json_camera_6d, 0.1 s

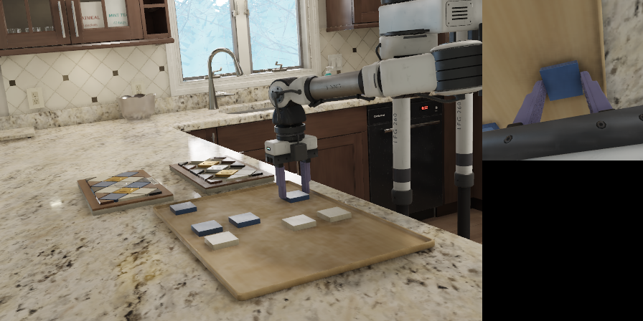R 121 69 1177, 9 97 21, 92 -16 37, 49. Base. Camera 348, -9 -97 -21
{"arm": {"position": [0.121, 0.069, 1.177], "rotation": [-0.391, -0.158, 0.907, 0.916, -0.160, 0.367], "gripper": 0.049}, "base": [0.000, 0.000, 0.000]}

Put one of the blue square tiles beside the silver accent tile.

{"arm": {"position": [0.121, 0.066, 1.176], "rotation": [-0.391, -0.158, 0.907, 0.916, -0.160, 0.367], "gripper": 0.043}, "base": [0.000, 0.000, 0.000]}
